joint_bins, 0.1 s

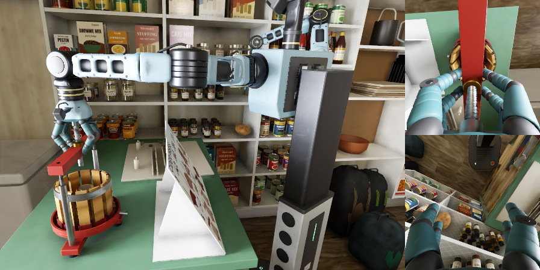R joints -20 146 35 122 -42 67 139, 376 -165 358, 0 0 -100, 0 100 0, 112, tips 19 -66 131, 19 66 131, -19 66 131, -19 -66 131. L joints 83 116 -84 73 -87 90 16, 182 726 257, 0 0 -100, 52 86 0, 25, tips 19 20 130, 19 -21 130, -19 -21 130, -19 20 130. Torso joints 874. Base. Camera -519 825 507, 76 -57 -31, -59 -81 3

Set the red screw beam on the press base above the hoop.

128 128 128 128 128 128 128 255 128 128 128 128 128 128 128 128 128 128 128 128 128 128 127 127 128 127 128 23 128 128 128 128 128 128 128 128 128 128 128 128 128 128 128 128
